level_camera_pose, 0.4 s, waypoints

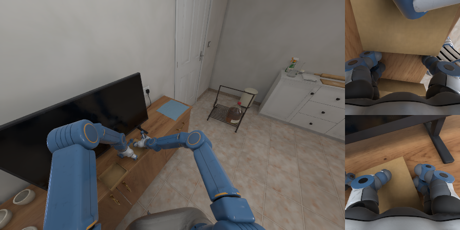R -255 738 547, -68 53 51, 69 22 69, 41, tips 0 -32 116, 15 30 117, -15 32 118. L -310 751 427, 2 100 8, 95 0 -31, 72, tips 0 48 116, 14 -47 117, -15 -46 117. Camera 777, 0 65 76, 100 0 0
R436684387432553551569522569041t500500500i500500500m500500500 L423688357502600508595500469072t500500500i500500500m500500500

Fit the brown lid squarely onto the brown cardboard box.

R435676385432553551569522569040i500501500m499497499 L422679356502600509595500470073i501500500m501500500
